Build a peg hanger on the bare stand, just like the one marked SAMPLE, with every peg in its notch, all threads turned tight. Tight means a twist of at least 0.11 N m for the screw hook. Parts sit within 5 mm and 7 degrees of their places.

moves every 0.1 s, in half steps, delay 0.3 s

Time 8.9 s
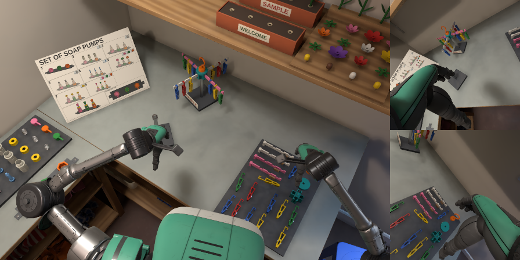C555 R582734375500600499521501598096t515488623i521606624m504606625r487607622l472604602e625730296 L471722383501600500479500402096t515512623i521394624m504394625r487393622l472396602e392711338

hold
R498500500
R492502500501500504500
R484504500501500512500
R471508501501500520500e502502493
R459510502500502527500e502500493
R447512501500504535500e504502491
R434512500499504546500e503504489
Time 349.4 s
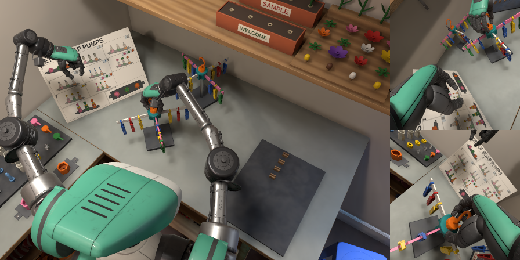C555 R458746446500600499415501553035t515522624i521572625m504572625r487572622l472574609e518710362 L383726471500600499410499457009t515470624i515435626m507457574r490459566l478461560e363703386

R500500500500502500500t500502500i500499500m500499500r500498500l500499500
R500500500500504500500t500505500i500496500m500495500r500495500l500495500
R500498500500506500500t500505500
R499498498500508500500t500505500i500496500m500495500r500495500l500495500
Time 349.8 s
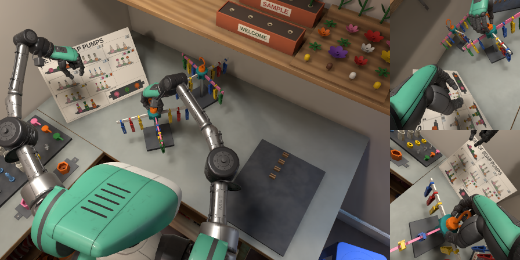C555 R458746446500600499415501553035t515522624i521572625m504572625r487572622l472574609e518710362 L383726471500600499410499457009t515470624i515435626m507457574r490459566l478461560e363703386

R499498498500510500500t500505500i500496500m500495500r500495500l500495500
R499498498500516500500t500500499i500496500m500495500r500495500l500494500
R500498500500536500500t500499500i500501500m500495500r500495500l500494500
R498498501500556500500t501506499i500499500m500500499l500497500
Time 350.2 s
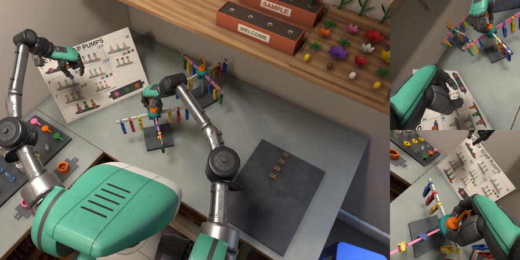C555 R458746446500600499417501556026t515526625i521568625m504567625r487567622l472569609e519709362 L383726471500600499410499457009t515470624i515435626m507457574r490459566l478461560e363703386

R499498498502574499500t501514497i499496499m500500499
R499498498502582499500t502520495i499492498m500498499e504468494
R499498498500590500500i499491498m500495499e487486499
R498498501500596500500i500490497m500494498e463494504
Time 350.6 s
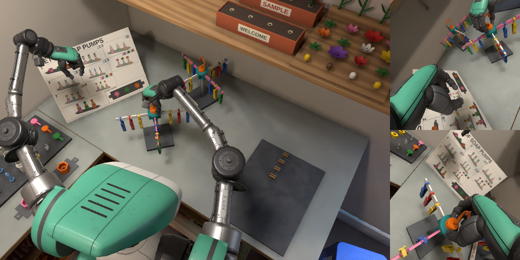C555 R458746446501600499433501574025t515526625i521567625m504564626r487561622l472563610e523707361 L383726471500600499410499457009t515470624i515435626m507457574r490459566l478461560e363703386

R499498503500598500500i500489497m501493497r500499500l500499500
R501498502500596500500e426504508
R501496502500576500500
R500498500500554500500
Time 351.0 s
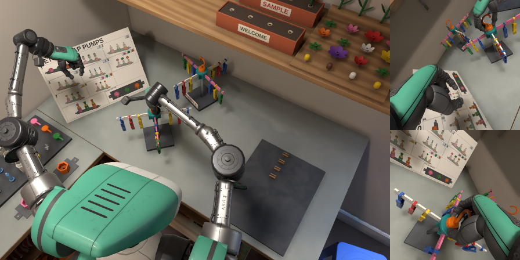C555 R458746446501600500488501599021t515530624i521567626m503566626r487561622l472563610e521702360 L383725471500600499410499457009t515470624i515435626m507457574r490459566l478461560e363703386

R502498499500528500500
R502498499
Rt502514496i499492498m500495498
Rt502511497i499493498m500495499
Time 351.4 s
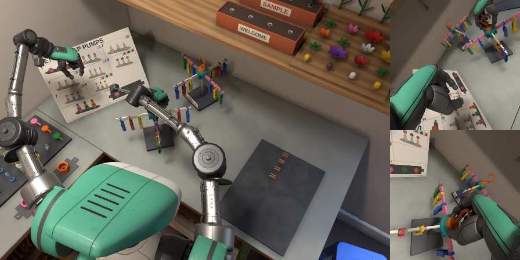C555 R458746446501600500540500592021t514529624i522566625m504565625r487560622l472562609e508703362 L383726471500600499410499457009t515470624i515435626m507457574r490459566l478461560e363703386

hold
hold
Rt502512497
hold
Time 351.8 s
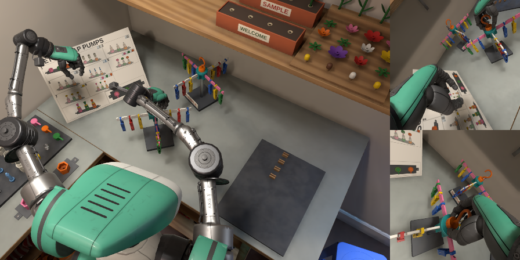C555 R458746446501600500544500590022t514529624i522566625m504565625r487560622l472562609e506703362 L383726471500600499410499457009t515470624i515435626m507457574r490459566l478461560e363703386

hold
hold
hold
hold
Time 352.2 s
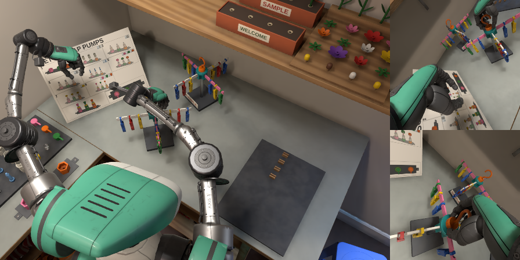C555 R458746446501600500544500590022t515529624i521566625m504565626r487560622l472562609e506703362 L383726471500600499410499457009t515470624i515435626m507457574r490459566l478461560e363703386

hold
Ri499494498
Rt501506499i500497499m500498499
R500498500502496499500t500499500i501500500m500501500
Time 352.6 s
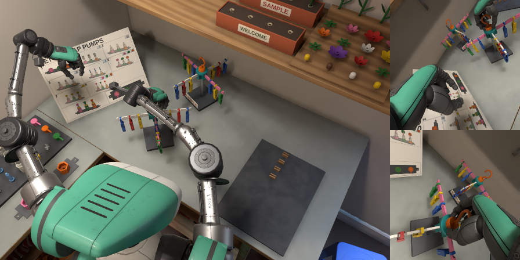C555 R458746446501600500544500590022t515529624i521566625m504565626r487560622l472562609e506703362 L383726471500600499410499457009t515470624i515435626m507457574r490459566l478461560e363703386

R499498498502484499500i500501500r500501500l500501500
R499498498500470500500t500499500i500502500m500502500r500502500l500502500
R499498498500446500500t500498500i499502500m500502500r500503500l500503500
R499498498500424500500t500497500i500503500m500504500r500504500l500504500e568508497
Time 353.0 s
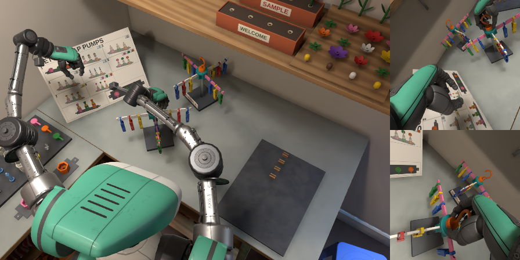C555 R458746446501600500543500590023t515528625i522567625m504566626r487560622l472562609e507703362 L383726471500600499410499457009t515470624i515435626m507457574r490459566l478461560e363703386

R501500497500410500500t500494500i500504500m500505500r500511500l500510500
R502500499500408500500t500496500i500503500l500510500
R502500499498410501500e535528497
R500500500499412503500e513520501
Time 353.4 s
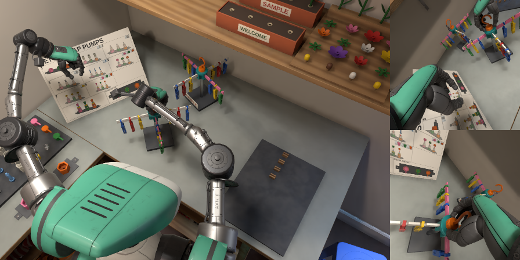C555 R458746446501600500510500600028t515525625i521569625m504568626r487563622l472565610e516704361 L383726471500600499410499457009t515470624i515435626m507457574r490459566l478461560e363703386

R500500500499414503500e494512502
R500502500501420502500l501500500
R500500500501438502500e468506506
R500502500500460500500
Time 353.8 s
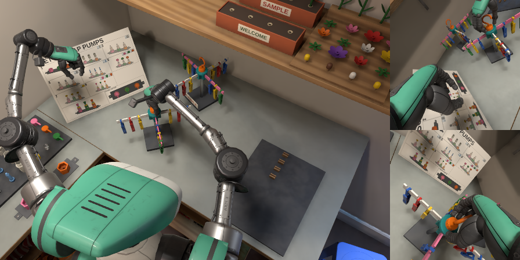C555 R458746446501600499449501586036t514521625i521572625m504572626r487572622l472574610e524709361 L383726471500600499410499457009t515470624i515435626m507457574r490459566l478461560e363703386

R502498499502480499500t501501500
hold
R501498497500498500500
R500500500
